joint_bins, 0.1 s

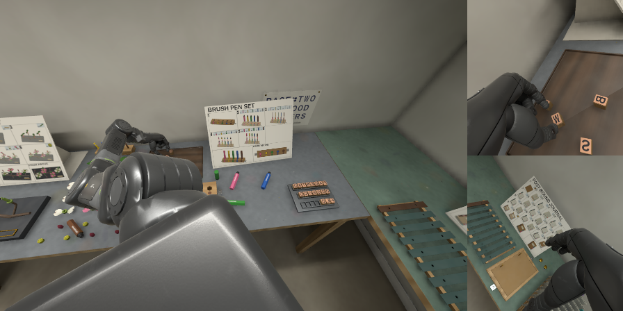R joints -7 119 22 99 109 -62 21, 441 -410 481, 0 0 -100, 100 0 0, 96, tips 15 -12 123, 21 106 124, 4 106 125, -13 107 122, -28 104 102. L joints -43 40 70 61 89 -69 -52, 50 733 58, 7 -18 -98, -92 -40 0, 15, tips 16 -26 124, 15 -69 126, 7 -43 74, -10 -41 66, -21 -39 59. Torso joints 381. Base. Head 57 48. Camera 31 67 671, 37 55 -75, 83 -55 0

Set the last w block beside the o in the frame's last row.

128 128 128 128 128 128 128 255 128 128 128 128 128 128 128 128 128 128 128 128 128 128 128 128 128 128 129 128 128 129 40 128 128 128 128 128 128 128 128 128 128 128 128 128 128 128 128 128 128 128 128 128
